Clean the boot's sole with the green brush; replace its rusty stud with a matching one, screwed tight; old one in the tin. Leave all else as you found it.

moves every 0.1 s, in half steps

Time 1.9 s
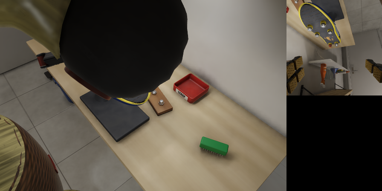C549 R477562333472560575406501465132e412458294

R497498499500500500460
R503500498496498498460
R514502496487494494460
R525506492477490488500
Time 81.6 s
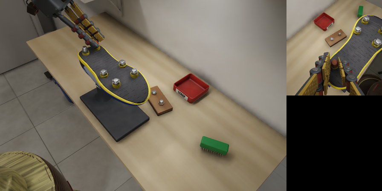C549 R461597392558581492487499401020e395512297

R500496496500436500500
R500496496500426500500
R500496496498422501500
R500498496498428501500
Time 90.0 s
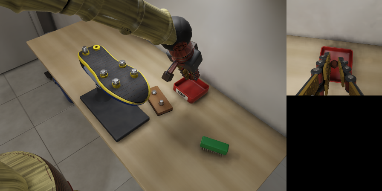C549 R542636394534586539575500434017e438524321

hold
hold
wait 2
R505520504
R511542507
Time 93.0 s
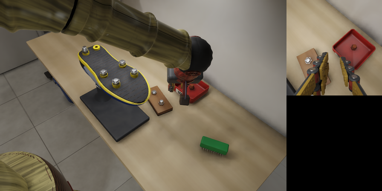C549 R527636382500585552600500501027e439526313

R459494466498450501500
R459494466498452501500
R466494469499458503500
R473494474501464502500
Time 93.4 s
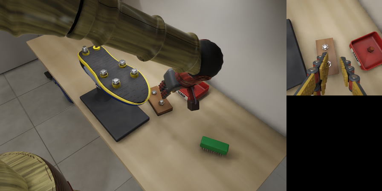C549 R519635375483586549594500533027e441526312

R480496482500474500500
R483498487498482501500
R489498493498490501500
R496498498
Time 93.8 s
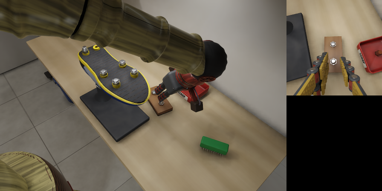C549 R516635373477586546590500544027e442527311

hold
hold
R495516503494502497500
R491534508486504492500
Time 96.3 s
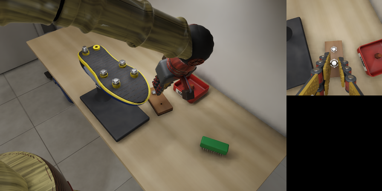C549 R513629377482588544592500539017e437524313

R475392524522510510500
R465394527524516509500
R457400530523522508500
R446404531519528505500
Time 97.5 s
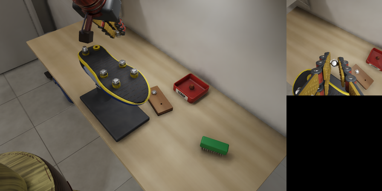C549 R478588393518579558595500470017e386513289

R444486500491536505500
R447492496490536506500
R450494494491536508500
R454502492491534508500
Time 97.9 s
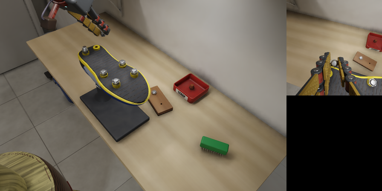C549 R467587393529584546584500446017e381513280

R460508491489528509500
R472522491489518509500
R486530492489508509500
R496522493
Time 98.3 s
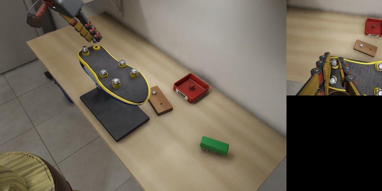C549 R461592392529589535578500437017e384513280

hold
hold
hold
R498504497
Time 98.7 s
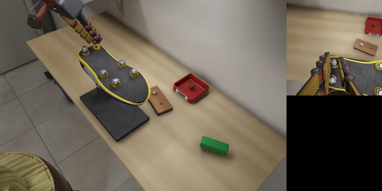C549 R461592391529589535578500437017e384513280

R498510497
R498512497
R498508497
R498502497502508499500
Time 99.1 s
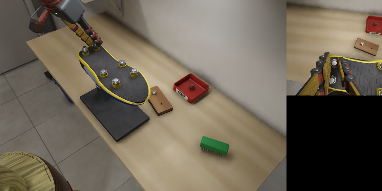C549 R461595391529589535577500437017e384513280

R497498499503518498500
R496498498504532495500
R495498499508546493500
R495498499509554492500
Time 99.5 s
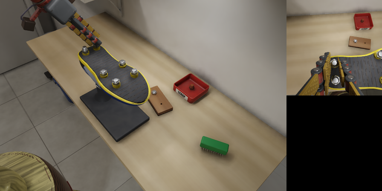C549 R461595391543586528557498418017e386513279

R493498500509558492500
R494498501508562491500
R494498501507568492500
R495498503505566497500
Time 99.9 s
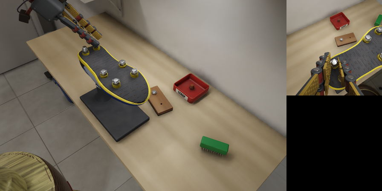C549 R460595391558581510519498402017e392513286

R498498504504558500500
R497498502504544500500
R498498501504530500500
R498496501504518502500
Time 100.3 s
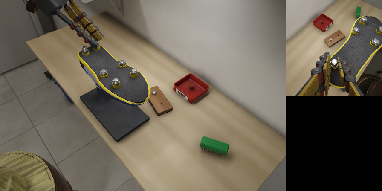C549 R460595392558580489483499402016e396512300

R498492501
R497490499
hold
hold
R500496500502500499510
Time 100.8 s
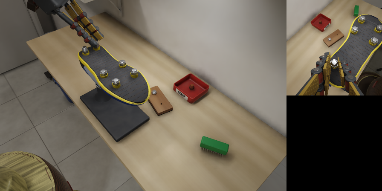C549 R460595392558581488481499402017e396512301

R502500499
R502504499
R503506501503498501500
R502508499501488502500
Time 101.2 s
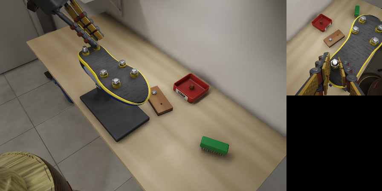C549 R460595392558581489481500402020e396512301

R502508496501474502500
R500506493500454500500
R499494491502436499500
R497494490500426500500
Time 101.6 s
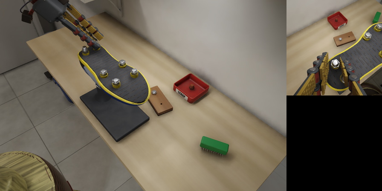C549 R460597392558581511519500402027e393513289

R500496493501424502500
R501496497501430502500
R501496497500440500500
R501496497500446500486
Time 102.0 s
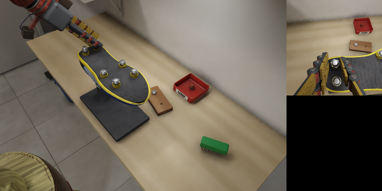C549 R461597391545581537563500423027e385514275

R502496496500456500500
R502494496502468499500
R500496496500492500500
R498498497500514500500
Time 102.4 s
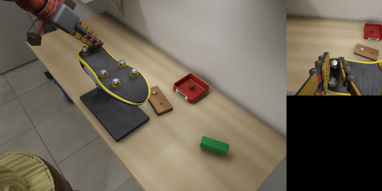C549 R461597391539581543574500433018e381515274

R497498499500534500500
R496498500500548500500
R496496500500556500500
R497496502501568502495
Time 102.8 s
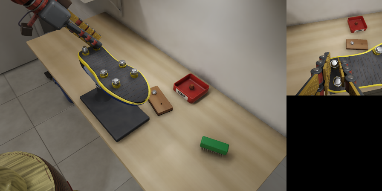C549 R461597391553581526545499411017e387514277

R497496502503576501500
R497496502503578501500
R497496502504572500510
R498496501503554498500
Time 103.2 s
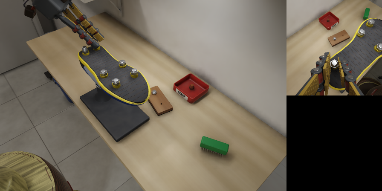C549 R461597392559581494492498400017e395512295

R498496501504532500500
R498496501504506500500
R499496498503482501500
R500496493502456499500
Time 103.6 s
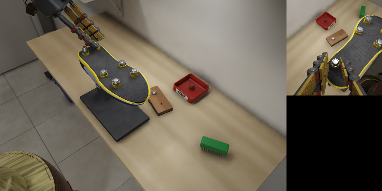C549 R460597392558581496494499400027e395512298

R502496492502436499500
R500496493500424500500
R499496494500422500500
R500498496500428500500
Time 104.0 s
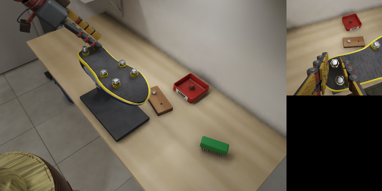C549 R460597391552581527546500411027e389514279

R501496497500438500500
R502496499500446500485
R501496497500456500500
R501496495500470500500
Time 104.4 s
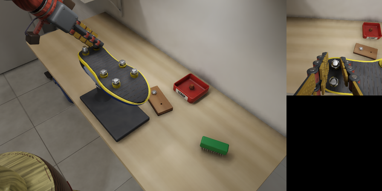C549 R461597391539581544575500434027e382514274

R500496496500494500500
R499498498500518500500
R497498499500538500500
R496498500500548500500
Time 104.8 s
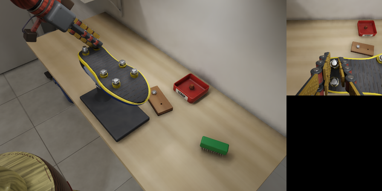C549 R461597391546581536563499422017e383514274

R496498500501556502500
R497496502503566501500
R497496502503574501500
R497496502503576501500
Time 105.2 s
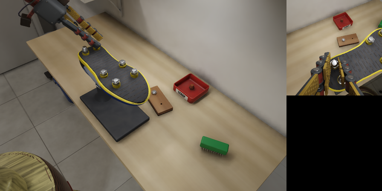C549 R461597391558581509517498402017e392513285

R497496502504572500510
R498496501504554500500
R498496501504532500500
R498496501504506500500
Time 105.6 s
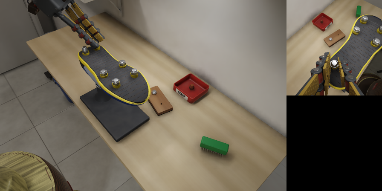C549 R460597392558581489484499401019e396512300

R497496499503482501500
R500496496503456501500
R502496492502436499500
R501494490502426499500
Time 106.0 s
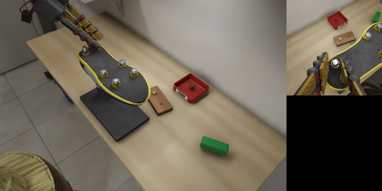C549 R460597392558581511519500402027e393513289

R500496493500422500500
R501498497500428500500
R501498497500438500500
R501498497500446500485
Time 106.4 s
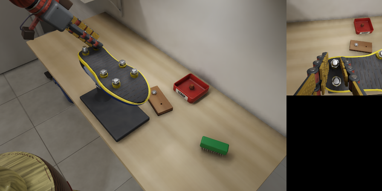C549 R461597391545581537564500423027e385514275

R501496497500456500500
R502496496500470500500
R501496497500494500500
R498496497500518500500
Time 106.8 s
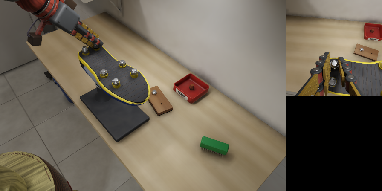C549 R461597391539581543574500433018e381514274

R495498499500536500500
R495496499500548500500
R495496499501558502500
R496496500503570501500
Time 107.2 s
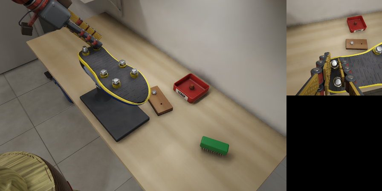C549 R461597391553581525544499410017e387514277

R496496500503576501500
R497496502503576501500
R497496502503572501510
R497496502502554499500
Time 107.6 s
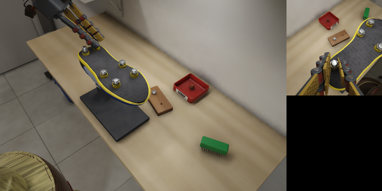C549 R461597392558581494491499400017e395512295

R497496502502534499500
R497496499504516500500
R497496499
R501496497502500499500
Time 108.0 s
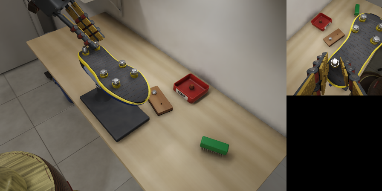C549 R460597392558581489481500402027e396512301

hold
hold
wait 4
R500496496
hold
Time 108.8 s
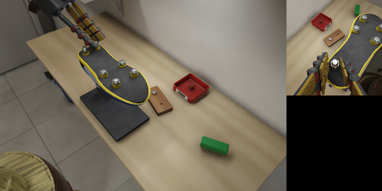C549 R460597392558581489481500402027e396512301

hold
R501496497500498500500
R501496497500488500500
R500498496500476500500
